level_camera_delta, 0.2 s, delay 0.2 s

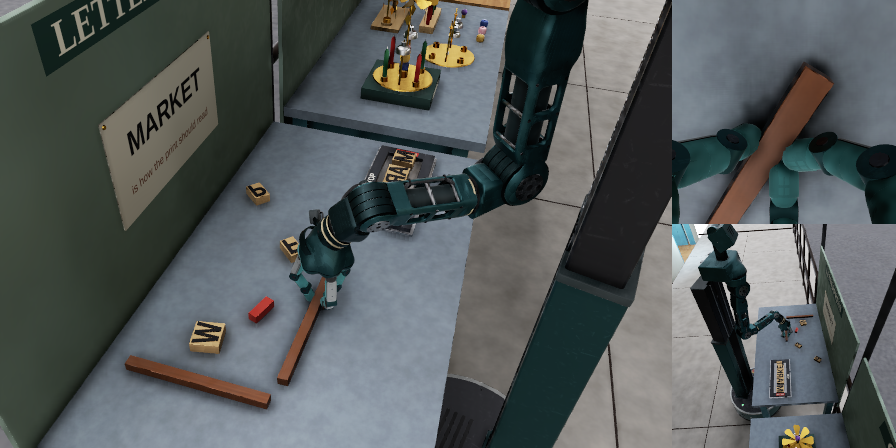R 13 805 739, 0 100 0, 96 0 -28, 11, tips 0 -25 153, 7 4 147, -7 4 146. Base. Camera 1674, 3 65 76, 100 -4 0

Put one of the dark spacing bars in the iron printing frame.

R511444520500526501489t500529485i484491488m515491489 B500500500
